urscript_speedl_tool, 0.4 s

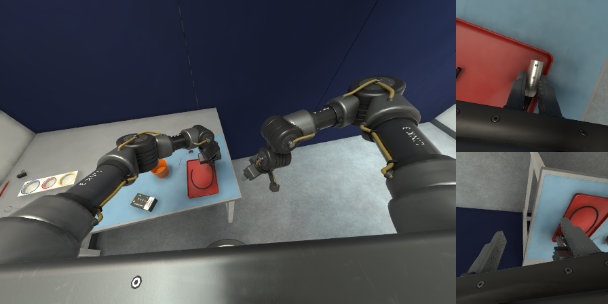R 101 568 308, -17 95 26, -83 1 -56, 82. L -102 729 467, -9 95 30, 95 0 31, 17. Base. Camera 1588, 0 81 59, 100 0 0

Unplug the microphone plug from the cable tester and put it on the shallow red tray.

speedl(in_tool([0.000, 0.000, 0.000, 0.00, 0.00, 0.00]), a=5) # right
rq_move(65) # right
speedl(in_tool([0.001, -0.027, 0.029, 0.11, 0.01, -0.29]), a=5) # left
rq_move(255) # left
set_base([0.000, 0.000, 0.000])
